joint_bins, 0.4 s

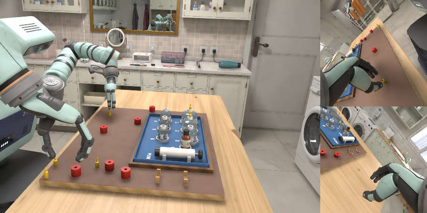R joints 132 102 -77 105 134 -96 50, 524 -330 189, 0 0 -100, 97 26 0, 35, tips 13 16 104, 18 63 105, 3 63 105. L joints 90 125 -53 136 156 -65 -13, 382 261 67, 0 0 -100, -46 89 0, 20, tips 12 -23 104, 18 -55 105, 3 -56 105. Torso joints 94. Base. Camera 750 -708 425, -16 93 -33, 98 18 4

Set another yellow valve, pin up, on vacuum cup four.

128 128 128 128 128 128 128 111 128 128 128 128 128 128 128 128 128 133 128 105 136 112 144 118 28 128 123 128 128 133 128 128 134 128 128 128 128 128
